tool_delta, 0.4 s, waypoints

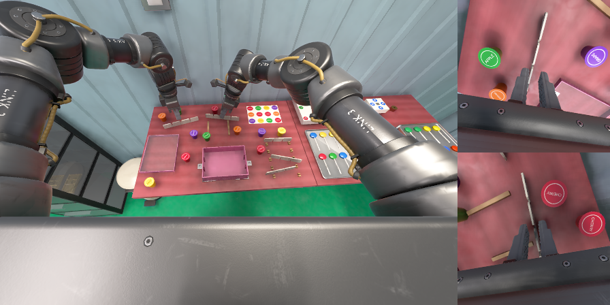R -30 559 548, -34 94 4, 13 1 99, 18. L -236 532 512, 0 100 0, 33 0 -94, 18. Base. Head 0 60. Camera 598, 0 86 50, 100 0 0

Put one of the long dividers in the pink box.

R496500512500501499482 L500500500 B500500500
